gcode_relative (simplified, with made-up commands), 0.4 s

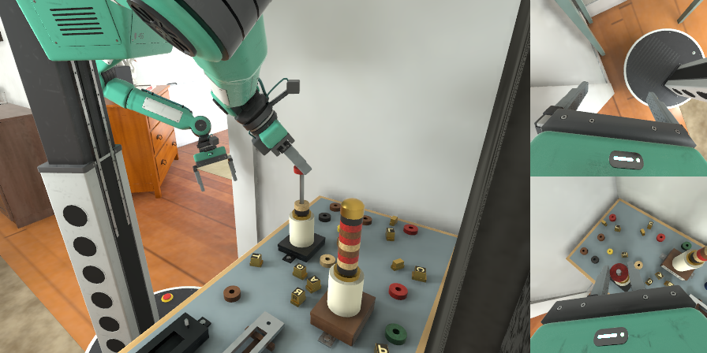R 457 -105 998, 62 15 -77, 26 -97 1, 33. L 165 264 777, 29 -28 -92, -88 -46 -14, 110. Base. Camera 451 -747 1254, -11 91 -40, 99 10 -3

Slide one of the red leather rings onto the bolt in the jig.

T1 G91 G1 X3.9 Y0.9 Z-66.1 A-0.9 B4.0 C0.4 S0.3
